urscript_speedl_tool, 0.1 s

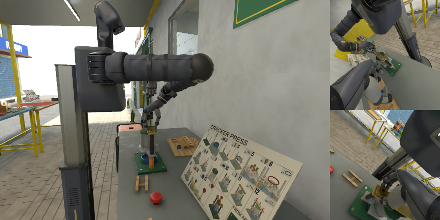R -65 231 825, 1 100 0, -96 1 -27, 23, tips 13 27 124, 24 67 125, 5 64 125, -9 40 61, -21 40 55. L -111 134 1207, 0 100 0, 10 0 99, 20, tips 16 -22 107, 17 -72 108, 6 -43 74, -10 -40 66, -21 -39 60. Base. Camera 466, 0 17 98, 100 -1 0

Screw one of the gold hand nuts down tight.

speedl(in_tool([-0.001, -0.007, -0.002, 0.01, 0.00, 2.05]), a=5) # right
rq_move(233) # right
set_thumb([0.000, 0.000, 0.000]) # right
set_index([0.000, 0.000, 0.000]) # right
set_middle([0.000, 0.000, 0.000]) # right
set_ring([0.000, 0.000, 0.000]) # right
set_little([0.000, 0.000, 0.000]) # right
speedl(in_tool([0.000, 0.000, 0.000, 0.00, 0.00, 0.00]), a=5) # left
rq_move(202) # left
set_thumb([0.000, 0.000, 0.000]) # left
set_index([0.000, 0.000, 0.000]) # left
set_middle([0.000, 0.000, 0.000]) # left
set_ring([0.000, 0.000, 0.000]) # left
set_little([0.000, 0.000, 0.000]) # left
set_base([0.000, 0.000, 0.00])
